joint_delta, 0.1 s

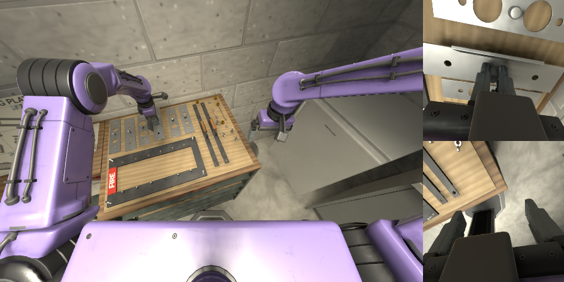R joints 165 16 16 125 -11 -56 45, 407 -196 197, 0 0 -100, 0 -100 0, 94. L joints 120 1 -7 73 22 -56 114, 603 291 56, 0 0 -100, 95 31 0, 14. Torso joints 789. Base. Head 0 58. Camera 121 0 631, 53 0 -85, 0 -100 0

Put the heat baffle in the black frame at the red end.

R501500500501500500500500 L596517490666469580447486 B500500500
